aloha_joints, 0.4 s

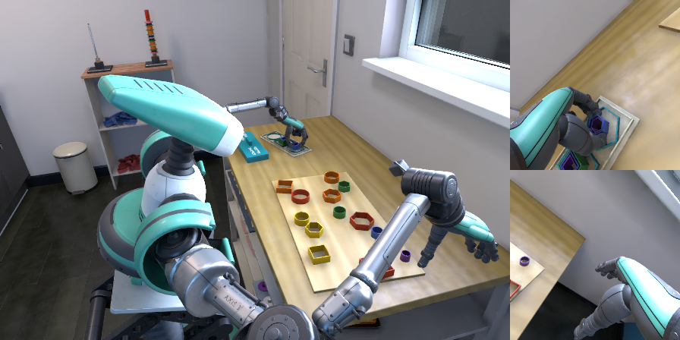R joints 122 71 -81 98 -99 80 -152, 591 -349 194, 0 0 -100, 100 -1 0, 96, tips 15 -12 123, 21 106 124, 4 106 125, -13 107 122, -28 104 102. L joints 112 76 -98 66 107 -55 -22, 609 548 29, -1 -3 -100, -99 14 0, 30, tips 15 -23 124, 24 -67 126, 7 -69 125, -10 -40 64, -22 -39 58. Torso joints 130. Base. Camera 115 -746 696, 20 84 -50, 97 -25 -5
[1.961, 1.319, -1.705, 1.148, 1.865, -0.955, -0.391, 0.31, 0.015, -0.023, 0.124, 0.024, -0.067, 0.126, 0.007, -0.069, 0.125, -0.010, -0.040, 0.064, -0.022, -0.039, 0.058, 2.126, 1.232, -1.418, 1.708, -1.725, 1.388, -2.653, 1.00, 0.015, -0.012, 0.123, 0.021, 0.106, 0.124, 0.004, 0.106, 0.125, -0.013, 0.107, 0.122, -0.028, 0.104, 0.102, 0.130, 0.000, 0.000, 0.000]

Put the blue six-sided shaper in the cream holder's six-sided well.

[1.951, 1.319, -1.705, 1.146, 1.869, -0.947, -0.395, 0.33, 0.015, -0.022, 0.125, 0.024, -0.069, 0.126, 0.007, -0.070, 0.125, -0.010, -0.040, 0.064, -0.021, -0.039, 0.058, 2.126, 1.231, -1.418, 1.707, -1.725, 1.389, -2.653, 1.00, 0.015, -0.012, 0.123, 0.021, 0.106, 0.124, 0.004, 0.106, 0.125, -0.013, 0.107, 0.122, -0.028, 0.104, 0.102, 0.130, 0.000, 0.000, 0.000]
